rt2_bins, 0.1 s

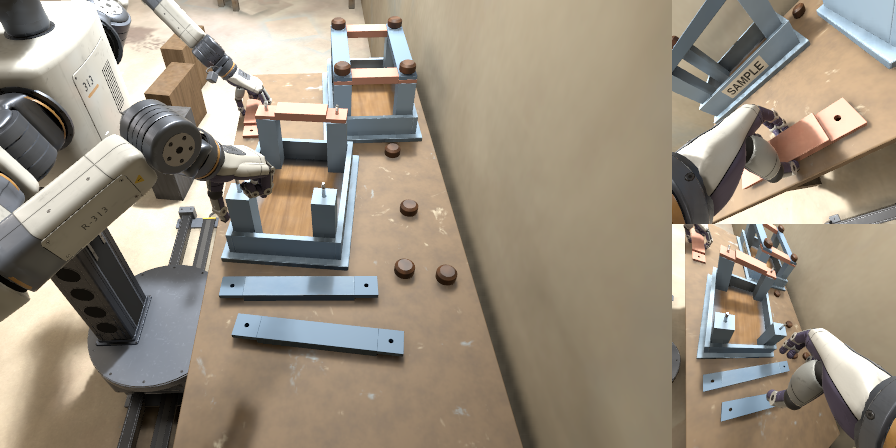R 419 -261 310, -1 0 -100, 65 76 0, 62, tips 15 8 124, 24 85 125, 6 86 125, -10 40 66, -21 39 59. L 331 453 22, 0 0 -100, -100 -2 0, 44, tips 15 -17 124, 24 -76 125, 7 -76 125, -10 -40 61, -20 -39 55. Camera 560 -798 821, 2 68 -73, 100 -3 -1

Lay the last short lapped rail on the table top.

0 128 128 128 128 128 128 90 128 128 128 128 128 128 128 128 128 128 128 128 128 128 128 129 123 138 128 127 122 176 128 128 128 128 128 128 128 128 128 128 128 128 127 128 127
